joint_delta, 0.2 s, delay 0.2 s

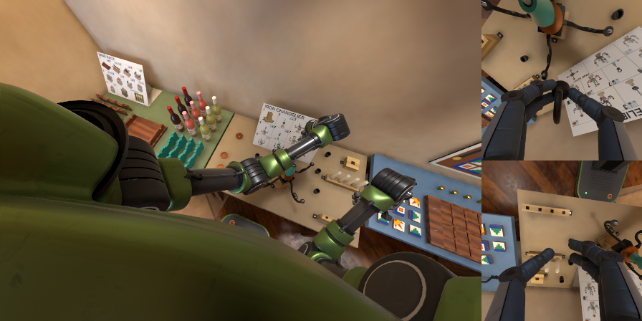R joints 21 -3 127 -31 -99 -135, 410 -401 1137, -1 4 -100, -21 98 4, 22, tips 0 -20 146, 12 19 146, -12 19 146. L joints -40 35 72 -37 -97 -96, 605 -131 1135, 7 -13 -99, 65 76 -6, 17, tips 0 17 144, 12 -17 146, -12 -17 146. Torso joints 844. Base. Camera 106 18 1827, 38 16 -91, 38 -92 -1

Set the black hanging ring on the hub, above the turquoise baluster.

R498509485499502503501t500499500i500500500m500500500 L504512474503511504485t500481492i500518493m500518493 B416514499
